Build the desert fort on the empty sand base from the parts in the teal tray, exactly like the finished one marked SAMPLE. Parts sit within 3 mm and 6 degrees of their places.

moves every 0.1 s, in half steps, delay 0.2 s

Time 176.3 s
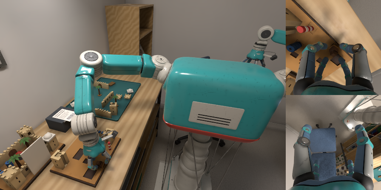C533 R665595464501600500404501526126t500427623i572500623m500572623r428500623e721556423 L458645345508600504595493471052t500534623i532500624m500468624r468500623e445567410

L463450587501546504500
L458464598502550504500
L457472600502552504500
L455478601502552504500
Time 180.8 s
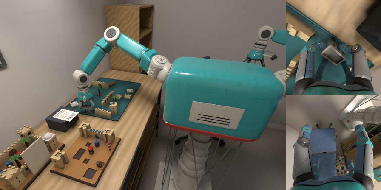C533 R665595464501600500404501526126t500427623i572500623m500572623r428500623e721556423 L415652439499600498457498410040t500527623i533500624m500473624r465500623e461553473

Lt500494500m500506500
Lt500497499i496500499m500505498r503500500
Lt500494496i489500497m500512494r510500497
Lt500489494i483500495m500518491r516500495
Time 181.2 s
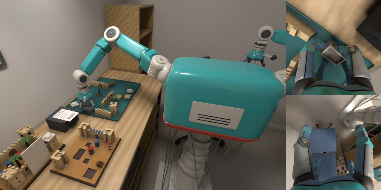C533 R665595464501600500404501526126t500427623i572500623m500572623r428500623e721556423 L415652439499600498457498410031t500522624i533500623m500477625r464500623e461553473

Lt500488494i482500494m500518491r517500495
Lr516500496
hold
L500494498
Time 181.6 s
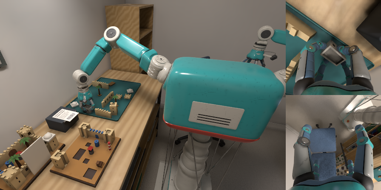C533 R665595464501600500404501526126t500427623i572500623m500572623r428500623e721556423 L415652439499600498457498410029t500521623i531500623m500479623r466500623e461553473

L500476498
L499454496500498500500
L504426481500488500500
L507404461500476500500
L510406438500464500500
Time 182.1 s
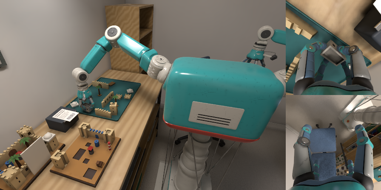C533 R665595464501600500404501526126t500427623i572500623m500572623r428500623e721556423 L415647439499600498457498410029t500521623i531500623m500479623r466500623e463552475

L512422422502454498500
L514442409502446498500
L516456403500442500500
L516468403500442500500
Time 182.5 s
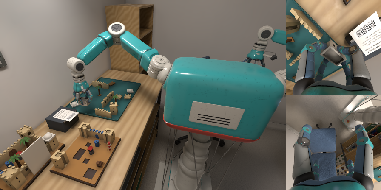C533 R665595465501600500404501526126t500427623i572500623m500572623r428500623e721556423 L417629427499600498481498402029t500521623i531500623m500479623r466500623e465548475

L517476401500440498500
L517486399500440498500
L517494399500440500500
L517502401500440500500
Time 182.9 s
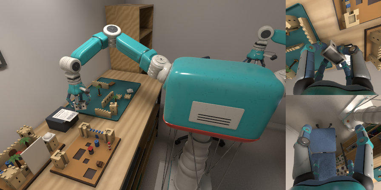C533 R665595465501600500404501526126t500427623i572500623m500572623r428500623e721556423 L421622407500600499525499403029t500521623i531500623m500479623r466500623e458550467

L517510401500440500500
L515520401498440500500
L516528403498440500500
L516542407500444500500
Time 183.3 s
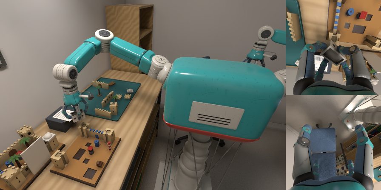C533 R665595464501600500404501526126t500427623i572500623m500572623r428500623e721556423 L426622386501600499564499424029t500521623i531500623m500479623r466500623e450554452

L515556413500448500500
L513572428498456498500
L509578448498466500500
L504568471500482500500
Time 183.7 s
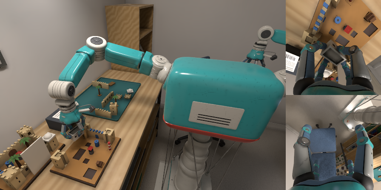C533 R665595464501600500404501526126t500427623i572500623m500572623r428500623e721556423 L429631366501600499590499457029t500521623i531500623m500479623r466500623e445559434

L502548488500492500500
L502524498m501518492
Lm501518492
Lm501518492
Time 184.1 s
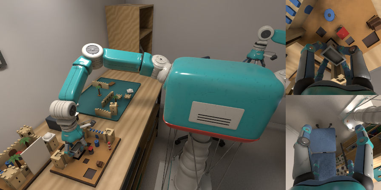C533 R665595464501600500404501526126t500427623i572500623m500572623r428500623e721556423 L431646358502600499596498472029t500521623i531500623m500479623r466500623e443564424

Lm501518492
Lm501518492
Lm501518491
L500500498m502518491
L500504498498500500500m502518491
L500510500m502518492r515500496
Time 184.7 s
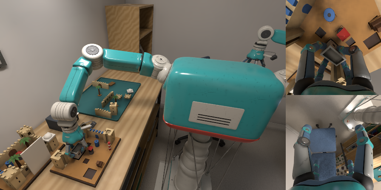C533 R665595464501600500404501526126t500427623i572500623m500572623r428500623e721556423 L431647358502600499596498473029t500521623i531500623m500479623r466500623e443564424

L498516500m502517492
L500516500m502517492
Lm502517492
Lm502517492
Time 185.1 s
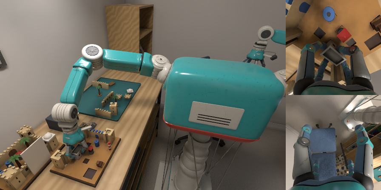C533 R665595464501600500404501526126t500427623i572500623m500572623r428500623e721556423 L431649358501600498596498473029t500521623i531500623m500479623r467500623e443565423

Lm502517492
Lm502517492
Lt500494498i491500498m501509497r508500499
Lt500499500i499500500m500501500r501500500
Lt500502500i501500500m500499500r499500500
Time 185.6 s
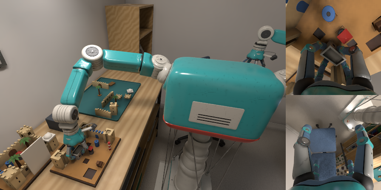C533 R665595464501600500404501526126t500427623i572500623m500572623r428500623e721556423 L431650358501600498596498473029t500521623i531500623m500478623r466500623e443565423

Lt500503500i503500500m500497500r497500500
Lt500504500i504500500m500497500r496500500
Lt500511500i508500500m500488500r492500500
Lt500517500i513500500m500483500r487500500
Li509500500r491500500
Li503500500r497500500
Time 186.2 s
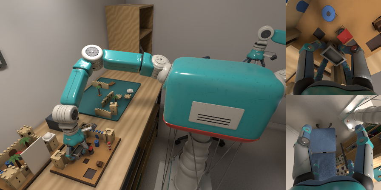C533 R665595464501600500404501526126t500427623i572500623m500572623r428500623e721556423 L431650358501600498596498473040t500527623i536500623m500474624r462500623e443565423

Li498500500m500496499r503500500
L500488498r505500500
L500472498
L503460496502500498500t500491500i492500500m500509500r507500500
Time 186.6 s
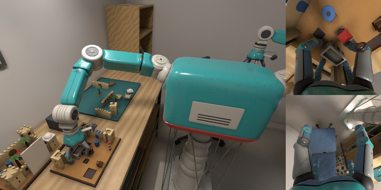C533 R665595464501600500404501526126t500427623i572500623m500572623r428500623e721556423 L431650358501600498596498473068t500541623i543500623m500460624r454500623e443565423

L513458488503500494500t500488500i488500500m500512500r512500500
L525464477506500487500t500488500i488500500m500512500r512500500
L540474465511500478500t500488500i488500500m500512500r512500500
L551482455515500474500t500494500m500505500r512500500
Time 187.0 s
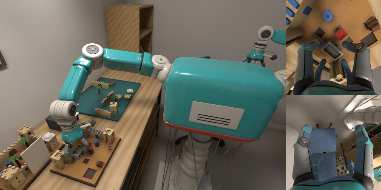C533 R665595464501600500404501526126t500427623i572500623m500572623r428500623e721556423 L432643357503600499596496472056t500535623i537500623m500465623r462500623e443563424

L556490450516500472500t500494500m500505500r506500500
L556496452515500472500i495500500m500504500r506500500
L551498457513500474500t500495498i494500498m500506498r505500498
L540502467512500480500t500499500i498500500m500502500r502500500
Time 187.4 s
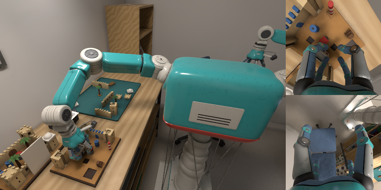C533 R665595464501600500404501526126t500427623i572500623m500572623r428500623e721556423 L443639349521597509594482471037t500524623i526500623m500474623r475500624e444567412

L527504476508500487500i499500500m500501500r501500500
L517504488505500491500
Lt500501500
hold
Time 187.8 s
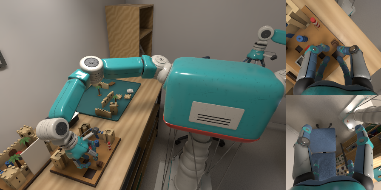C533 R665595464501600500404501526126t500427623i572500623m500572623r428500623e721556423 L452640342535592517591471470030t500521623i522500623m500478623r478500623e447571401

hold
hold
L504512501498500500500
L511526505t500499500i498500500m500501500r502500500
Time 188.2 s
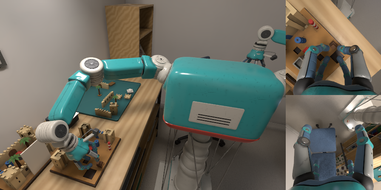C533 R665595464501600500404501526126t500427623i572500623m500572623r428500623e721556423 L453640341537591518590469469031t500522623i522500623m500478623r478500623e447572400

L513530508498500500500i499500500r501500500
L511526507
L509520505
L506516503
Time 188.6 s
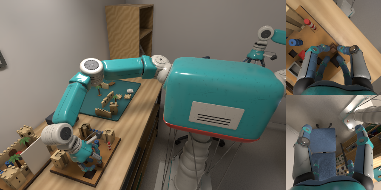C533 R665595464501600500404501526126t500427623i572500623m500572623r428500623e721556423 L455645342537591517590469470030t500522623i521500623m500479623r479500623e447573401

L504512501
L504508501
hold
hold
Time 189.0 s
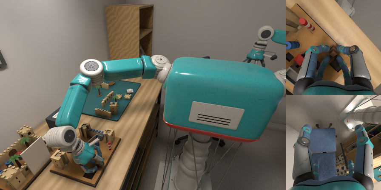C533 R665595464501600500404501526126t500427623i572500623m500572623r428500623e721556423 L456649343537591517590469470029t500521623i521500623m500479623r479500623e447574401

hold
Lt500495500i495500500m500504500r505500500
hold
Lt500495500i495500500m500505500r505500500
Lt500495500i495500500m500505500r506500500
Lt500495500i495500500m500505500r506500500
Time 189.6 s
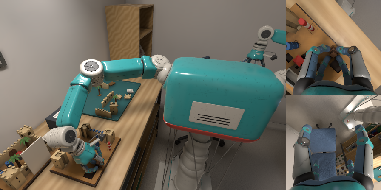C533 R665595464501600500404501526126t500427623i572500623m500572623r428500623e721556423 L456649343537591517590469470024t500518623i518500623m500481623r482500623e447574401

Lt500495500i495500500m500505500r506500500
Lt500495500i494500500m500505500r506500500
Lt500501500i499500499m500505500r501500499
Lt500498499i497500498m500502499r504500498
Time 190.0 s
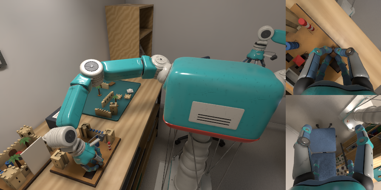C533 R665595464501600500404501526126t500427623i572500623m500572623r428500623e721556423 L456649343537591517590469470013t500513623i514500624m500486623r487500624e447574401

Lt500495497i492500495m500507496r509500495
Lt500490495i487500493m500511493r514500493
Lt500490495i486500493m500512493r514500492
Lt500490495m500512493r514500492
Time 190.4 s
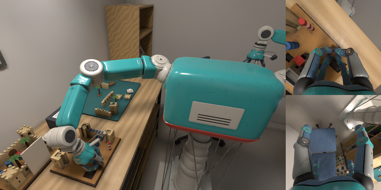C533 R665595464501600500404501526126t500427623i572500623m500572623r428500623e721556423 L456649343537591517590469470011t500512623i513500623m500488623r488500624e447574401

hold
Lr514500493
hold
hold
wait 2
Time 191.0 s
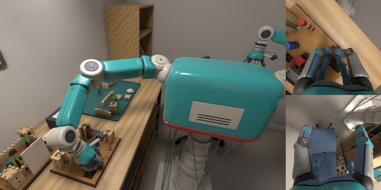C533 R665595464501600500404501526126t500427623i572500623m500572623r428500623e721556423 L456649343537591516590469470009t500511623i512500623m500489623r489500623e447574401

hold
L500500502
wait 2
L500496502
L500494502
L500488500
L502486498498500502500
L504488499495500511500
L506492503490500519500
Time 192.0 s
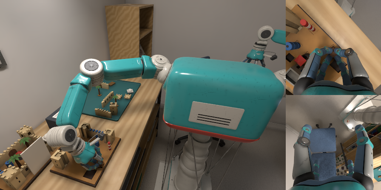C533 R665595464501600500404501526126t500427623i572500623m500572623r428500623e721556423 L456648344537591517590469470009t500511623i512500623m500489623r489500623e447574402

L506494503489500524500
L506496503487502526500
L506498503487502526500
L506498503489500524500
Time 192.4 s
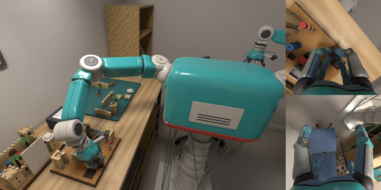C533 R665595464501600500404501526126t500427623i572500623m500572623r428500623e721556423 L457647344525596511593479471009t500511623i512500623m500489623r489500623e446570406

L506496503489500524500
L506496503489500522500
L504498501492500515500i487501494r513501493
L502498500i487501494r513501493
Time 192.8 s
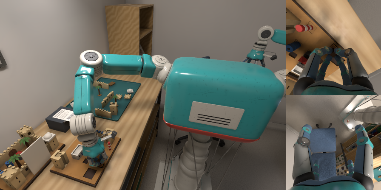C533 R665595464501600500404501526126t500427623i572500623m500572623r428500623e721556423 L458647344507600502596493472009t500511623i512500623m500489623r489500623e445567410

Li487501494r513501493
Li487501493r513501493
Li487501493r513501493
L500502500i487501493r513501493
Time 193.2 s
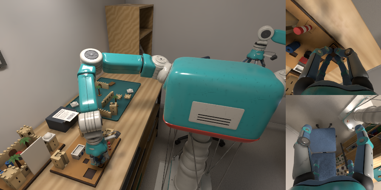C533 R665595464501600500404501526126t500427623i572500623m500572623r428500623e721556423 L459647344501600498596499472009t500511623i512500623m500489623r489500623e445566411

L500506500502500498500t500490494i487502493r513502493
L500508500i487502493r513502493
L500510500i487502493r513502493
L498510500i487502493r513502493
L498510500i487502493r513502493
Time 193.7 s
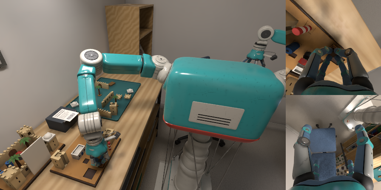C533 R665595464501600500404501526126t500427623i572500623m500572623r428500623e721556423 L459648344502600499596498472009t500511623i512500623m500489623r489500623e445566411

Lt500490495i487502493m500513493r513502493
Li487502493r513502493
Li487502493r513502493
Li487502493r513502493
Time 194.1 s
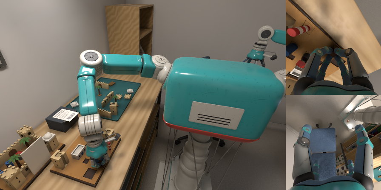C533 R665595464501600500404501526126t500427623i572500623m500572623r428500623e721556423 L459650344502600499596498472009t500511623i512500623m500489623r489500623e445567410

Lt500492496i490501495m500510495r510501495
Lt500497499i497500499m500503499r504500499
Lt500501500i501500500m500499500r499500500
Lt500502500i502500500m500498500r498500500
Lt500503500i503500500m500497500r496500500
Lt500504500i504500500m500496500r496500500
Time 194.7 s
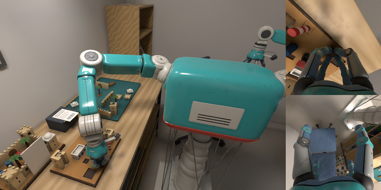C533 R665595464501600500404501526126t500427623i572500623m500572623r428500623e721556423 L459650344502600499596498472012t500513624i513500624m500487623r488500624e445567410

Lt500508500i508500500m500493500r490500500
Lr492500500
Li505500500m500495500r495500500
Li502500500
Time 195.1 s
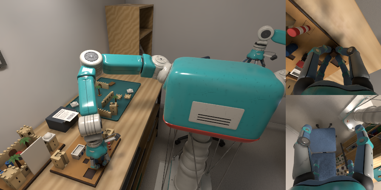C533 R665595464501600500404501526126t500427623i572500623m500572623r428500623e721556423 L458650345502600499596498472023t500519624i518500623m500483623r482500623e445567410

L500494498t500503500i503500500m500496500r497500500
L500478500t500511500i511500500m500488500r489500500
L499458508500502500500t500519500i519500500m500480500r481500500
L496436533500510500500t500519500i520500500m500480500r480500500
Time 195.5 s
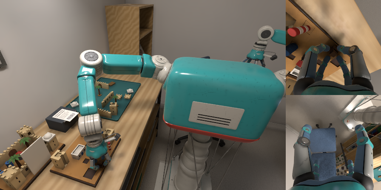C533 R665595464501600500404501526126t500427623i572500623m500572623r428500623e721556423 L458649344502600499596498472031t500523624i522500623m500478623r478500623e445567410

L492426562500518500500
L489430586500526500500
L487442603502530500500
L484454609502532500500
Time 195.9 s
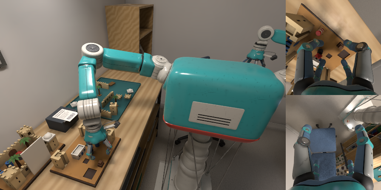C533 R665595464501600500404501526126t500427623i572500623m500572623r428500623e721556423 L457636354501600498593498463071t500543624i541500623m500459623r459500624e444562420

L484464613502532500500
L485470615502534500500
L485474615502534500500e546488619
L485478617502534500500e556496618
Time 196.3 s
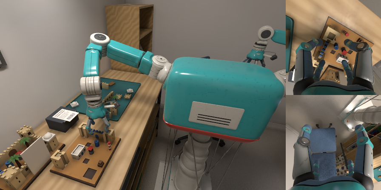C533 R665595464501600500404501526126t500427623i572500623m500572623r428500623e721556423 L453627377501600499582498442073t500543624i543500623m500457623r457500623e447556445

L485480617500534500500e569492612
L485484617500532500500e578492603
L485486617502532500500
L485488617502534500500
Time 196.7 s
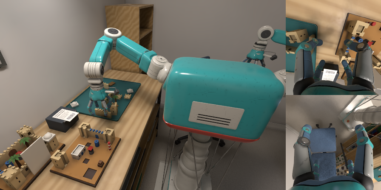C533 R665595464501600500404501526126t500427623i572500623m500572623r428500623e721556423 L450623403500600498564498423073t500543624i543500623m500457623r457500623e459554470

L487490617502534500500
L487490617502532500500
L487492619502532500500
L487494619500534500500
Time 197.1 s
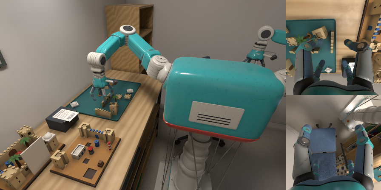C533 R665595464501600500404501526126t500427623i572500623m500572623r428500623e721556423 L446621428500600499543499410073t500543624i543500623m500457623r457500623e478553489

L487496619500534500500
L489498618502534500500
L489500616502534500500
L489502616502534502500
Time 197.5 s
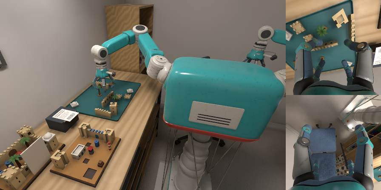C533 R665595465501600500404501526126t500427623i572500623m500572623r428500623e721556423 L443620454500600498520498402073t500543624i543500623m500457623r457500623e497553499

L489504618502534502500
L489506616502534500500
L489508616500534500500
L489510616500534500500
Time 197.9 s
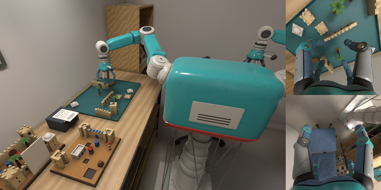C533 R665595465501600500404501526126t500427623i572500623m500572623r428500623e721556423 L440621480499600499494499400073t500543624i543500623m500457623r457500623e508556502

L489514616502534500500
L489518614502534502500
L488524612502532502500
L491532602502530500500
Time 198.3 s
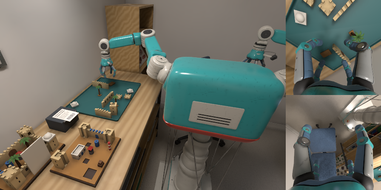C533 R665595465501600500404501526126t500427623i572500623m500572623r428500623e721556423 L438625505500600499469499405073t500543624i543500623m500457623r457500623e510560504

L491538586502526500500
L493536555502516500500
L496530529502508500500
L499516510
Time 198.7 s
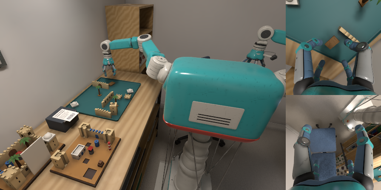C533 R665595465501600500404501526126t500427623i572500623m500572623r428500623e721556423 L435632526499600499450499413073t500543624i543500623m500457623r457500623e505568504

hold
L500498498500500502500
hold
hold
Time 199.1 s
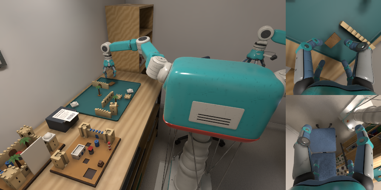C533 R665595465501600500404501526126t500427623i572500623m500572623r428500623e721556423 L435636528499600499448499414073t500543624i543500623m500457623r457500623e503571504

L500500498
L500502500500498500500
L500512500
L500524500498498502500
L500542500
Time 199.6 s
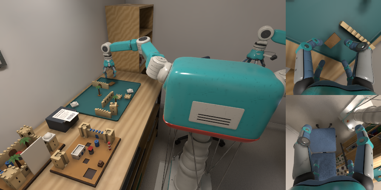C533 R665595465501600500404501526126t500427623i572500623m500572623r428500623e721556423 L435636528498600499449498414073t500543624i543500623m500457623r457500623e504571505

L500554500500498500500
L498560498
L500558498
L500544498
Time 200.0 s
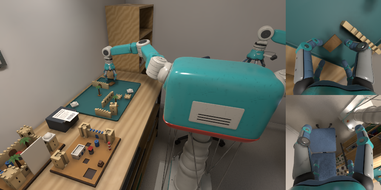C533 R665595465501600500404501526126t500427623i572500623m500572623r428500623e721556423 L435645528498600498450497413073t500543624i543500623m500457623r457500623e503577505

L500528500t500496500i496500500m500504500r504500500
L500516500t500495500i495500500m500505500r505500500
L500508498t500495500m500505500
Lt500494500i495500500m500505500r505500500
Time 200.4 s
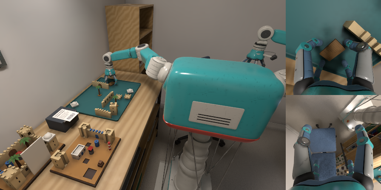C533 R665595465501600500404501526126t500427623i572500623m500572623r428500623e721556423 L435655528498600498450498413072t500543624i543500623m500457623r457500623e502583504

Lt500494500i495500500m500505500r505500500
Lt500494500i495500500m500505500r506500500
Lt500494500i494500500m500505500r506500500
Lt500499500i494500500m500500499r506500500
